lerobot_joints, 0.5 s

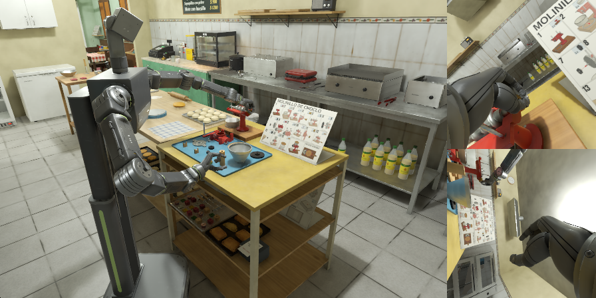R joints 37 53 -90 108 -103 -48 104, 467 -91 179, 94 26 -21, -5 72 69, 21, tips 12 16 105, 12 62 105, 6 36 62, -8 34 55, -18 33 50. L joints 75 59 -102 51 37 -24 82, 639 605 175, 32 14 -94, -72 -61 -33, 0, tips 13 -30 103, 14 -49 103, 5 -36 61, -9 -34 54, -18 -33 49. Torso joints 898. Base. Camera 491 -1223 765, -2 91 -42, 100 1 -3
{"right_j1.pos": 36.9, "right_j2.pos": 53.2, "right_j3.pos": -90.1, "right_j4.pos": 108.4, "right_j5.pos": -103.5, "right_j6.pos": -48.5, "right_j7.pos": 103.5, "right_grip.pos": 26, "right_thumb_x.pos": 12.2, "right_thumb_y.pos": 15.7, "right_thumb_z.pos": 104.6, "right_index_x.pos": 12.5, "right_index_y.pos": 62.4, "right_index_z.pos": 105.3, "right_middle_x.pos": 5.5, "right_middle_y.pos": 36.1, "right_middle_z.pos": 61.7, "right_ring_x.pos": -8.2, "right_ring_y.pos": 34.2, "right_ring_z.pos": 55.2, "right_little_x.pos": -17.9, "right_little_y.pos": 32.8, "right_little_z.pos": 49.9, "left_j1.pos": 74.7, "left_j2.pos": 59.1, "left_j3.pos": -101.9, "left_j4.pos": 51.1, "left_j5.pos": 37.1, "left_j6.pos": -24.0, "left_j7.pos": 81.9, "left_grip.pos": 0, "left_thumb_x.pos": 13.4, "left_thumb_y.pos": -30.3, "left_thumb_z.pos": 102.9, "left_index_x.pos": 14.1, "left_index_y.pos": -48.7, "left_index_z.pos": 103.4, "left_middle_x.pos": 5.1, "left_middle_y.pos": -36.5, "left_middle_z.pos": 61.5, "left_ring_x.pos": -8.6, "left_ring_y.pos": -33.7, "left_ring_z.pos": 54.5, "left_little_x.pos": -18.2, "left_little_y.pos": -32.8, "left_little_z.pos": 49.3, "t1.pos": 898.1, "forward.pos": 0.0, "left.pos": 0.0, "turn_left.pos": 0.0}

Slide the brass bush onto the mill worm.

{"right_j1.pos": 36.9, "right_j2.pos": 53.2, "right_j3.pos": -90.1, "right_j4.pos": 108.4, "right_j5.pos": -103.5, "right_j6.pos": -48.5, "right_j7.pos": 103.5, "right_grip.pos": 26, "right_thumb_x.pos": 12.3, "right_thumb_y.pos": 15.6, "right_thumb_z.pos": 104.6, "right_index_x.pos": 12.5, "right_index_y.pos": 62.1, "right_index_z.pos": 105.2, "right_middle_x.pos": 5.5, "right_middle_y.pos": 36.1, "right_middle_z.pos": 61.9, "right_ring_x.pos": -8.2, "right_ring_y.pos": 34.2, "right_ring_z.pos": 55.4, "right_little_x.pos": -17.8, "right_little_y.pos": 32.9, "right_little_z.pos": 49.6, "left_j1.pos": 74.8, "left_j2.pos": 59.2, "left_j3.pos": -101.9, "left_j4.pos": 51.4, "left_j5.pos": 37.0, "left_j6.pos": -24.2, "left_j7.pos": 81.9, "left_grip.pos": 12, "left_thumb_x.pos": 12.8, "left_thumb_y.pos": -22.7, "left_thumb_z.pos": 104.6, "left_index_x.pos": 13.1, "left_index_y.pos": -54.6, "left_index_z.pos": 105.0, "left_middle_x.pos": 5.4, "left_middle_y.pos": -37.1, "left_middle_z.pos": 62.1, "left_ring_x.pos": -8.6, "left_ring_y.pos": -33.9, "left_ring_z.pos": 55.3, "left_little_x.pos": -17.9, "left_little_y.pos": -33.1, "left_little_z.pos": 50.2, "t1.pos": 898.1, "forward.pos": 0.0, "left.pos": 0.0, "turn_left.pos": 0.0}
